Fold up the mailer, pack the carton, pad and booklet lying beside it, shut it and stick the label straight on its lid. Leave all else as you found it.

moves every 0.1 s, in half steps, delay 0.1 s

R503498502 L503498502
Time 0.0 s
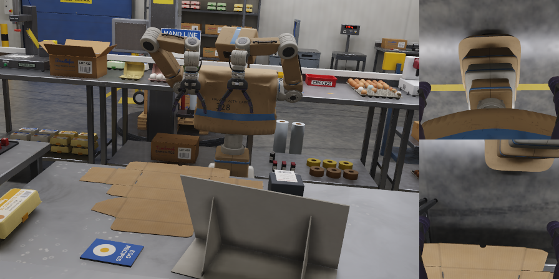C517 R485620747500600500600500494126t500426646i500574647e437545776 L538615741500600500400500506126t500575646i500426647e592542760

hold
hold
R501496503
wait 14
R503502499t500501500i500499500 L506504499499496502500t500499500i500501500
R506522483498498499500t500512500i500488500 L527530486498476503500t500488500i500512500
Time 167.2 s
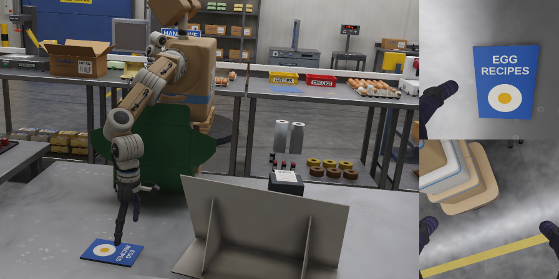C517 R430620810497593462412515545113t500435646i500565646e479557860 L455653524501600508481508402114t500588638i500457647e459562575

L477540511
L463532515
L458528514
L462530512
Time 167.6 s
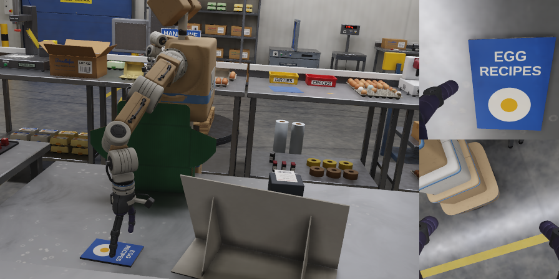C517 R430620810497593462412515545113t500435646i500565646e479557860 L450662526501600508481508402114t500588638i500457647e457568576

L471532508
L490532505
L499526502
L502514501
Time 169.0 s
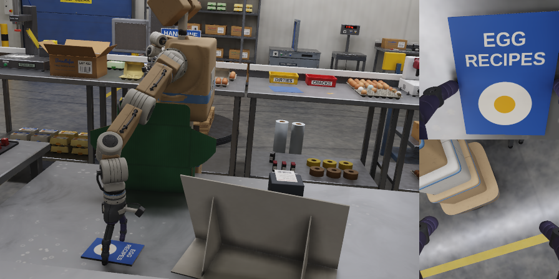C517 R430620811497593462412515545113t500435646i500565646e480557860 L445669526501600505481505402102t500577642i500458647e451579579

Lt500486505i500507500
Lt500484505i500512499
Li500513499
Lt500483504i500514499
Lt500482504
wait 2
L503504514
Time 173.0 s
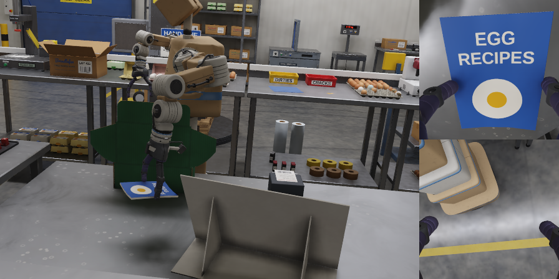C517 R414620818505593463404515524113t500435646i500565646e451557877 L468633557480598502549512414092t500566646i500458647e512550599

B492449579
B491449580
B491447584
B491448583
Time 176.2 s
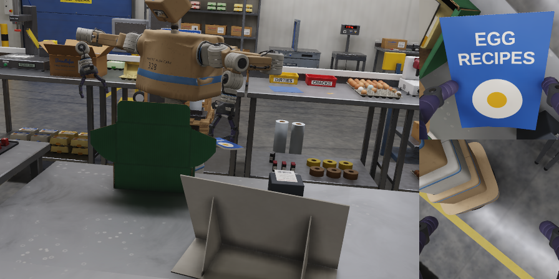C517 R358620813530593477414515451113t500435646i500565646e343557882 L517628662486597482572522565092t500566645i500458647e568557706

L381502490512452500500e390478423
Re498502499 L375506489513452501500e372466429
L376504487513454498500e365458445
L375502486513452498500e349454459
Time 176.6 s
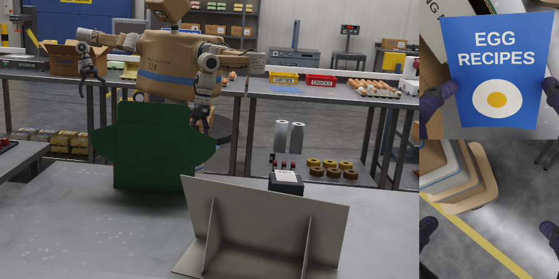C517 R357620813530593477414515451113t500435646i500565646e343557882 L493630660491599487547516587092t500566645i500458647e546553690

L378502484511454497500e342458478
L377500478510456495500e325478494
L389498481509462494500e339502509
L430500492506476499500e397512512
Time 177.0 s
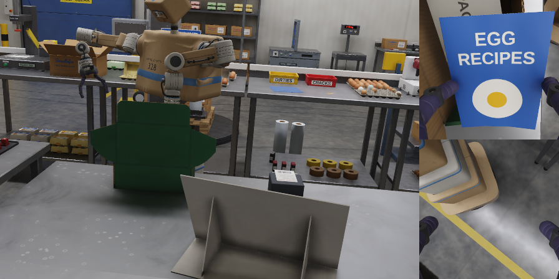C517 R357620814530593477414515451113t500435646i500565646e343558882 L467631656498600494515506599092t500566645i500458647e513545684

Le464506506
L504498500
hold
hold
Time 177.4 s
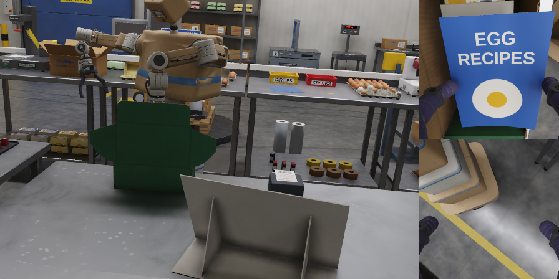C517 R357620814530593477414515451113t500435646i500565646e343558883 L457631654500600497504503600092t500566645i500458647e501546685

hold
hold
L503498502
hold
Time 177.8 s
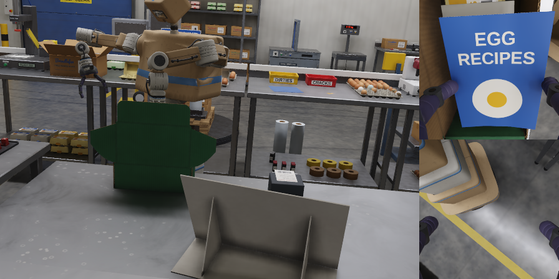C517 R357621814530593477414515451113t500435646i500565646e343557883 L457631654499600497504503600092t500566645i500458647e500546685

hold
L504502500
L505520491501498498500
L504540482
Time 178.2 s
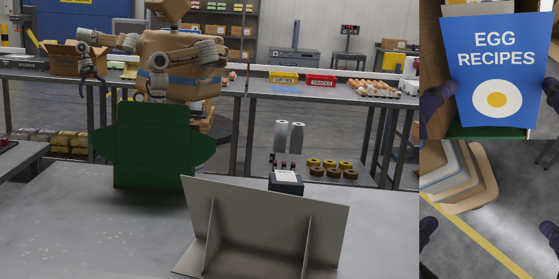C517 R357620814530593477414515451113t500435646i500565646e343558883 L457631654499600497505503600092t500566645i500458647e501547685

L503548480
L503548483
L505542489497500501500
L503536495
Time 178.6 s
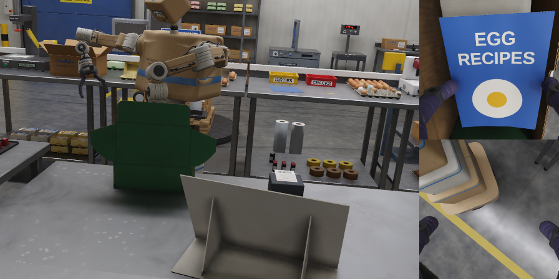C517 R357621814530593477414515451113t500435646i500565646e343558882 L458641650500600497504503600092t500566645i500458647e496553686

L503528499
L503524499
L504514500
L503504502
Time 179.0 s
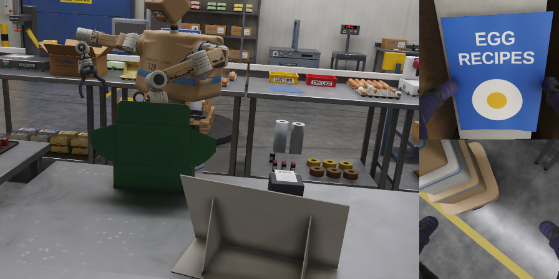C517 R357620814530593477414515451113t500435646i500565646e343558883 L458648649500600496504504600092t500566645i500457647e494558686

hold
hold
Lt500495501i500507500
Lt500499500i500500501
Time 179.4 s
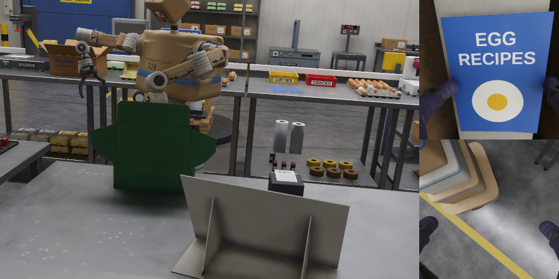C517 R357621814530593477414515451113t500435646i500565646e343557882 L458648649500600495504505600093t500567645i500458647e494558686

Lt500502500i500498500
Lt500504500i500495500
Lt500507500i500482500
Lt500502500i500475499
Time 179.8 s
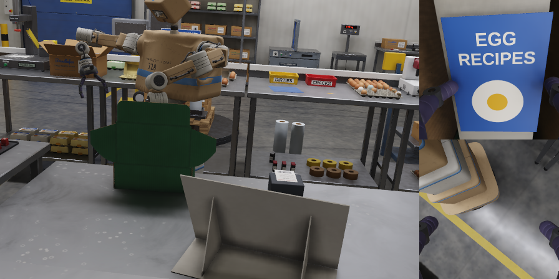C517 R357621814530593477414515451113t500435646i500565646e343557882 L458649649500600495503505600097t500571645i500457646e494558686

Lt500495501i500473498
Lt500490501i500490499
L505490503t500492501i500501500
L503482502i500505501
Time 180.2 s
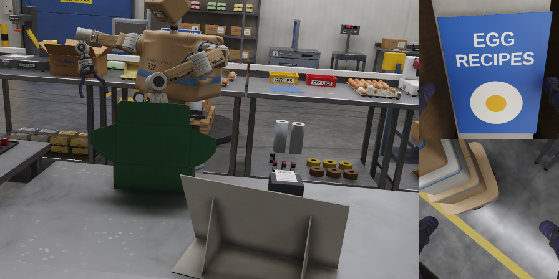C517 R357621814530593477414515451113t500435646i500565646e343557882 L458649649500600496504504600119t500568645i500432646e494559686

L503468502
L504454505t500499500
L503444514
L503436530i500501500
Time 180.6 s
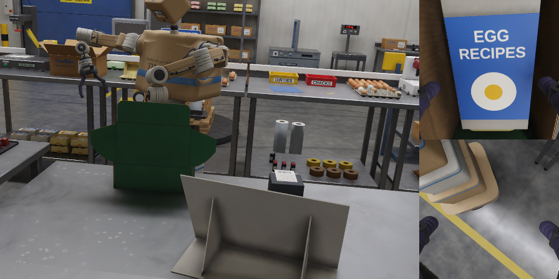C517 R357620814530593477414515451113t500435646i500565646e343558883 L458642649500600496504504600109t500563646i500437646e496555686

L505446534e519460500
L505472519e503476502
Le492498502
hold
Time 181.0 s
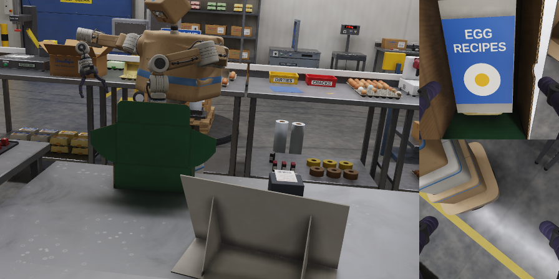C517 R357620814530593477414515451113t500435646i500565646e343558883 L458633654500600496504504600108t500563646i500438646e501548685

hold
hold
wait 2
L505498503
hold
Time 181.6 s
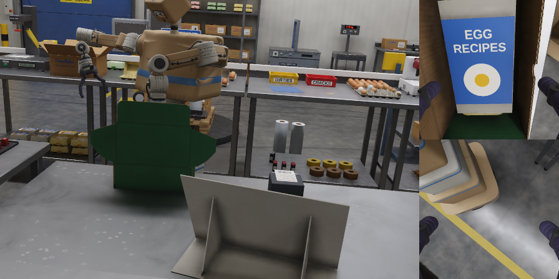C517 R357620814530593477414515451113t500435646i500565646e343557883 L458633654500600496504504600108t500563646i500438646e500548685

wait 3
Lt500504501i500497501
Lt500508501i500492501
Lt500509500i500490500
Lt500506500i500492500
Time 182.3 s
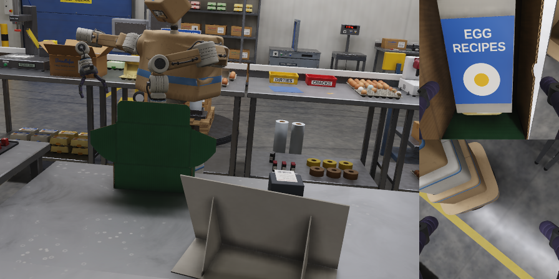C517 R357620814530593477414515451113t500435646i500565646e343557883 L458634654500600496504504600116t500567647i500434647e501548685

Lt500504499
hold
hold
Lt500501500
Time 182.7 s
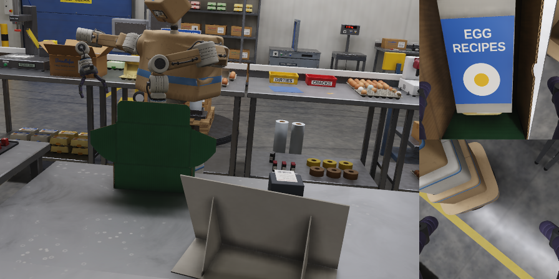C517 R357620814530593477414515451113t500435646i500565646e343557883 L458634654500600496504504600126t500574646i500426647e501548685

hold
Rt500497500i500503500
Rt500494500i500506500
Rt500493500i500508500
Rt500494500i500506500
hold
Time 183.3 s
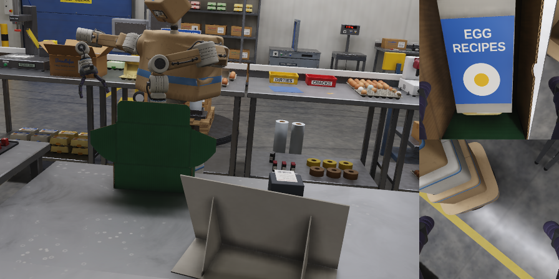C517 R357620814530593477414515451126t500428646i500572646e343557883 L458634654500600496504504600126t500575646i500426647e501548685

hold
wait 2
R501496491496492502500t500512500i500487500 L478484505502530501500t500488500i500512499
R498494480495484504500 L453472511502562504500
R495496474494480506500t500511500i500488500 L447468517501574506500t500489500i500510499
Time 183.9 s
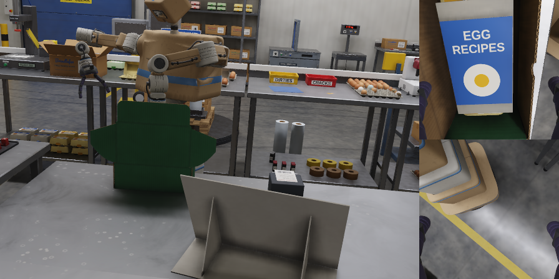C517 R357620813530592476415514449126t500428646i500571647e343557882 L456633655500600497512503599126t500572646i500429648e499547686

R495496474492480505500t500507500i500489500 L456468522501576506500t500493500i500510500
R499494476492480505500t500506500i500488500 L468468525500576507500t500494500i500512500
R499492476492480505500t500505500i500488500 L475468529502576508500t500494500i500512500e498470508
R499492476492480505500t500506500i500488500 L484472530499574509500t500494500i500511500e506470506
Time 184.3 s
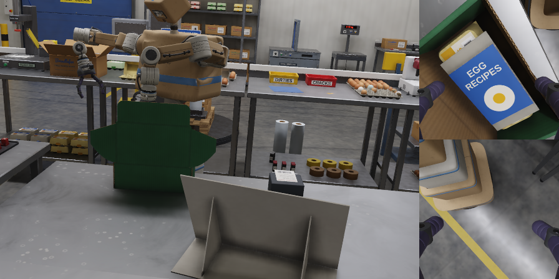C517 R356620808530592477422510438099t500441646i500556647e340554877 L446627658495600499557504582101t500560646i500442647e494543688

R497494475492480505500t500507500i500488500 L490472531499576509500t500493500i500512500
R497494475493480507500t500508500i500488500 L496472533499576509500t500493500i500512500
R497492475493480507500t500508500i500488500 L501472533498574511500t500492500i500512500
R497492475492480505500t500508500i500488500 L503474533497574512500t500492500i500512500
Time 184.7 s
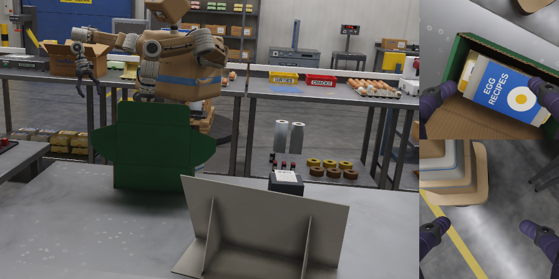C517 R355619802531592476433504426077t500449646i500542647e337552872 L442621664490599502592509539078t500551646i500456647e497536689

R497494475492482505500t500508500i500488500 L506476532497574512500t500492500i500512500
R497494477492482505500t500508500i500490500 L507476530496574514500t500492500i500512500e524478503
R497492477492480505500t500511500i500495500 L509476527496574514500t500489500i500505500e526476504
R497492477492480505500t500512500i500496500 L509478524495574516500t500488500i500505500
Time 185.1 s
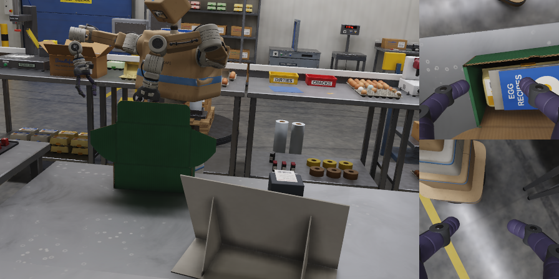C517 R353618796531592476446496416050t500460646i500527647e336550867 L442615672483598508596519478052t500540646i500472647e504532689

R496494476492482505500t500512500i500498500 L506480520494572517500t500488500
R496494476494482506500t500503499i500494499 L506480518491572518500t500498499i500506499
R496492476494480506500t500509497i500484495 L503480514490574520500t500491497i500516495
R497492477492480505500t500505499i500495499 L499482509490572520500t500496499i500504499e510502499
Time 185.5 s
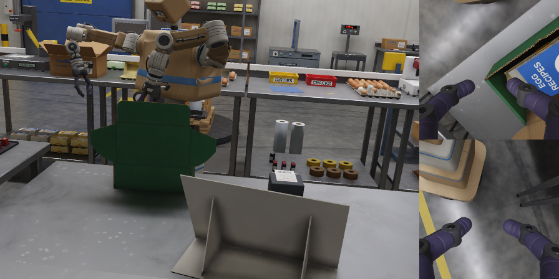C517 R352618791531592476459490410033t500473646i500523647e334548862 L443611677477596514567526431034t500528646i500477647e510528689

R499492478492482505500t500511498i500490497 L495482504490566520500t500489498i500511497
R498494487495488504500t500499502i500509503 L496488502494544513500t500501501i500494502
Ri500509502 Lt500501501i500492502
Rt500496501 L503498502
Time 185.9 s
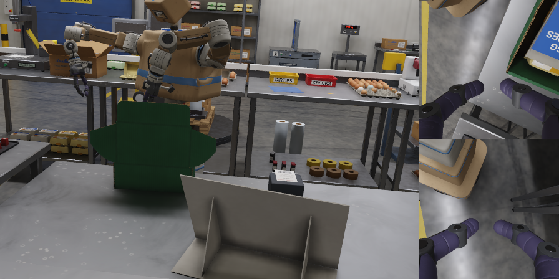C517 R351616786531592476471485406016t500481645i500513644e333547857 L442608678472594519527527407017t500520644i500487644e512528689

Lt500501501
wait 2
R503496499
R504496500 L502498501
hold
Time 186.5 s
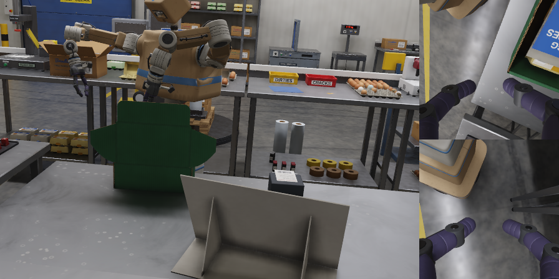C517 R351616786531592476471485406029t500477646i500523646e333547857 L442608678472594520526527407029t500524646i500478646e512528689

hold
hold
B502500503
B506502513
